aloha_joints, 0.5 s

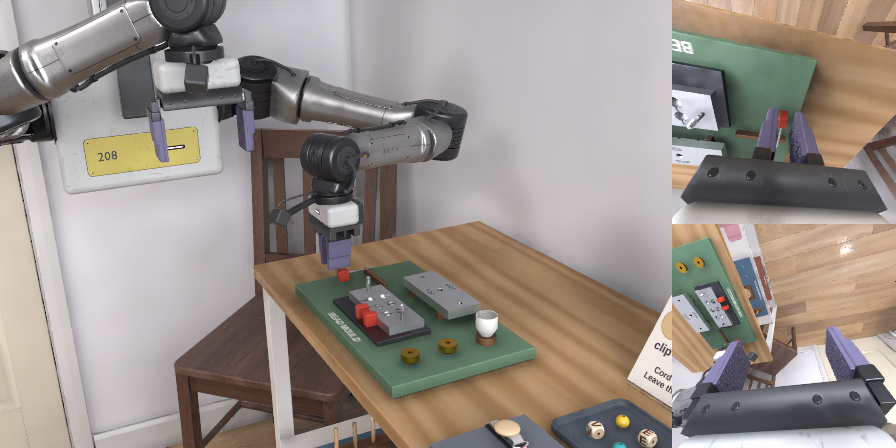R joints 101 2 -72 59 -90 111 -121, 592 24 324, 0 0 -100, 0 -100 0, 94. L joints 65 58 -72 126 77 -95 -23, 411 254 64, 1 0 -100, -100 -3 -1, 18. Torso joints 323. Camera 1488 -138 527, -89 33 -33, 36 93 -5
[1.138, 1.015, -1.257, 2.198, 1.350, -1.650, -0.402, 0.19, 1.755, 0.038, -1.254, 1.033, -1.574, 1.942, -2.117, 1.00, 0.323]

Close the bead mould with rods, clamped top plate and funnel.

[1.123, 1.014, -1.265, 2.195, 1.333, -1.638, -0.412, 0.19, 1.755, 0.038, -1.254, 1.034, -1.574, 1.942, -2.117, 1.00, 0.323]
